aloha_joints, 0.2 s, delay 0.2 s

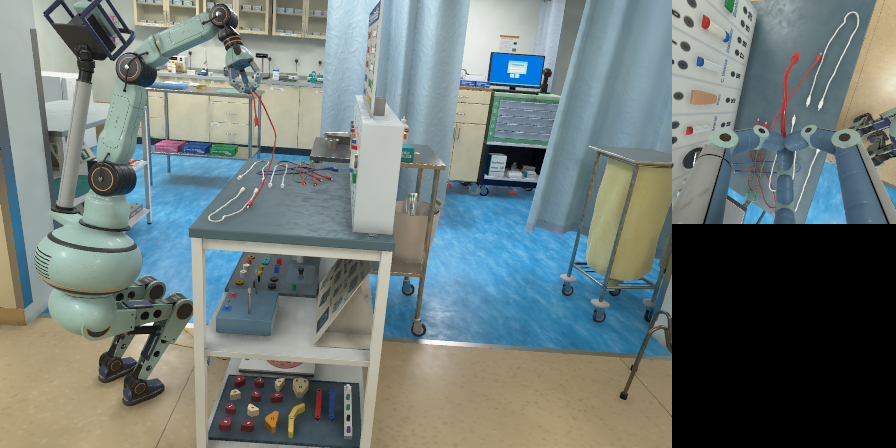R joints 61 -3 60 0 90 -169, 284 -373 1179, 6 -48 -88, -36 81 -47, 1, tips 0 -7 132, 7 5 131, -7 6 132. Torso joints 11. Base. Camera -811 -1680 1336, 73 60 -33, 66 -75 7
[1.059, -0.046, 1.039, -0.003, 1.568, -2.948, 0.00, 0.000, -0.007, 0.132, 0.007, 0.005, 0.131, -0.007, 0.006, 0.132, 0.011, 0.000, 0.000, 0.000]

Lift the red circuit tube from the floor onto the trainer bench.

[1.020, -0.068, 1.085, -0.007, 1.543, -2.937, 0.00, 0.000, 0.000, 0.127, -0.002, -0.001, 0.124, 0.003, -0.002, 0.123, 0.011, 0.000, 0.000, 0.000]
